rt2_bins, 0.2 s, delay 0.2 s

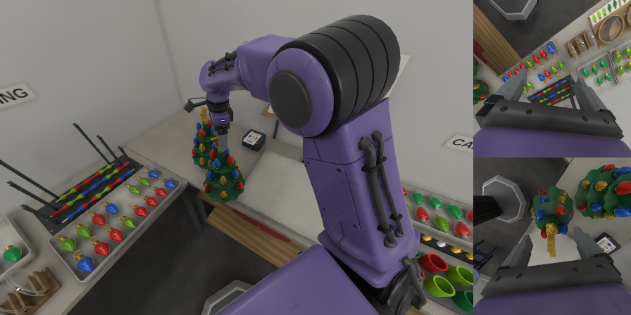R 550 -195 339, 0 3 -100, 98 -18 0, 83. L 476 401 424, 0 0 -100, 21 98 -1, 94. Base. Head -28 46. Camera 122 -37 710, 61 -33 -72, -47 -88 0

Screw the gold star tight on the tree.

0 128 128 128 128 128 214 26 128 128 128 128 128 128 0 128 128 128 128 128
